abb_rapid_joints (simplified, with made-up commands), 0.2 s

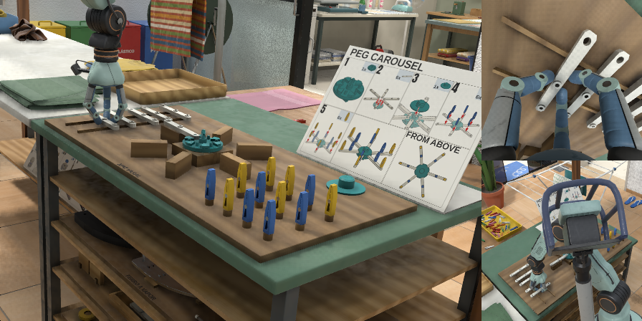R joints -13 29 116 -3 28 16, 417 101 874, 1 0 -100, 100 0 1, 23, tips 0 -21 147, 17 10 147, -16 10 147. Torso joints 285. Base. Camera -285 -1265 1302, 61 72 -32, 78 -63 8
MoveAbsJ [-13.0,29.0,115.6,-3.3,27.8,15.6], v10, fine, tool0;
g_MoveTo 23.4;
Set_thumb [0.0,-20.7,147.1];
Set_index [16.8,9.9,146.7];
Set_middle [-16.3,9.5,146.8];
Set_torso [285.1];
Set_base [0.0,0.0,0.0];

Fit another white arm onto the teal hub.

g_MoveTo 16.6;
Set_thumb [0.0,-20.7,146.1];
Set_index [11.8,6.9,146.8];
Set_middle [-14.3,8.5,146.8];
